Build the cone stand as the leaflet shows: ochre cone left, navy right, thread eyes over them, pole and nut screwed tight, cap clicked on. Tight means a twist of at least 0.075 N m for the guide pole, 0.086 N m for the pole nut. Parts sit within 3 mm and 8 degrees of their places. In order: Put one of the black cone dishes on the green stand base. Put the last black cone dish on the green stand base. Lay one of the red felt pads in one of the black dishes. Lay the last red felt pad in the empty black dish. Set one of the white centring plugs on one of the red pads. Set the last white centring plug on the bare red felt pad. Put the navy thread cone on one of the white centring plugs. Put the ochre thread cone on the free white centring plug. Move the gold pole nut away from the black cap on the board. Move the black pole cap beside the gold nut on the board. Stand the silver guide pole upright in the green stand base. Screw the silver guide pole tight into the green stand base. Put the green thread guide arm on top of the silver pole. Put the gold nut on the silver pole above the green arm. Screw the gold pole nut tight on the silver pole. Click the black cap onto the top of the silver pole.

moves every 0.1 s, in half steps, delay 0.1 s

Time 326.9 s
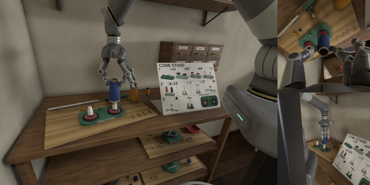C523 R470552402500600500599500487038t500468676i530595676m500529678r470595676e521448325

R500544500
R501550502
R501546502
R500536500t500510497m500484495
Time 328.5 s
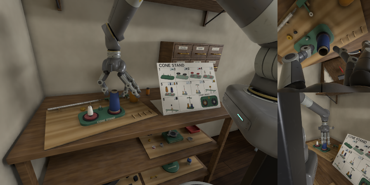C523 R470566403500600500599500487061t500457676i530621660m500541678r470621660e516455326

R500496500r500505496
R500474500
R503450503500504500500t500501500m500499500r500504496
R518440528500514500500t500504499i500500499m500494499r500500499
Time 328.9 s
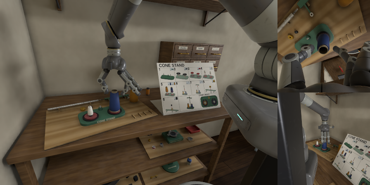C523 R470562403500600500599500486061t500457676i530623659m500541678r470624658e517454326

R534444554500526500500t500501500i500502498m500499500r500501499
R548466576500536500500t500504499i500501499m500495499r500499501
R556488586500542500500t500500501i500505496m500501500r500501499
R558502592500546500500
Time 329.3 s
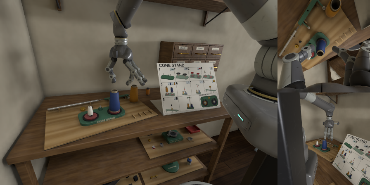C523 R478553415500600500594500465055t500459675i530621661m500538678r470624657e519450330

R555506591500544500500r500501499
R551508578500538500500t500499500i500501499
R541508564500532500500
R532510548500524500500
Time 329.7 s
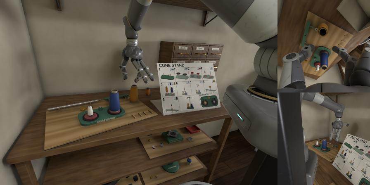C523 R490554434500600500578500437057t500458676i530625657m500539678r470625657e516455342

R523510534500516500500
R514510521502510499500
R507510513502506499500
R504510505
